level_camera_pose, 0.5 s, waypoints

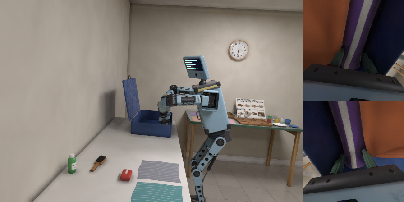R 208 604 2266, 23 97 -3, -97 24 10, 52. L 186 604 2089, 25 97 -2, 96 -25 -10, 55. Base. Camera 662, 1 16 99, 100 -6 0
R552651816523597497403524510052 L547651772525597498596475490055 B500500500

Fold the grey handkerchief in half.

R550648816524597497404525510055 L545648773525597497596474491055
